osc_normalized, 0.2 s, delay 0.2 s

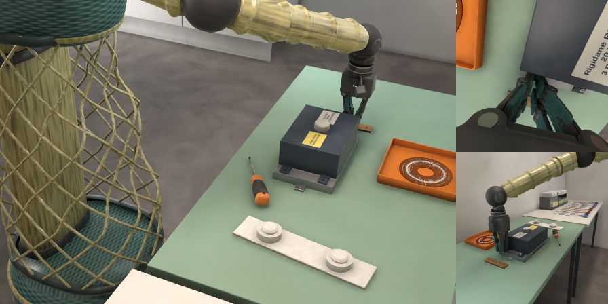R 833 112 870, 0 0 -100, -100 0 0, 7. Camera 1088 -1362 1701, -32 78 -54, 92 40 3

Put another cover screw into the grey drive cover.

[-0.001, -0.001, -0.007, 0.000, 0.000, 0.000, 1.00]
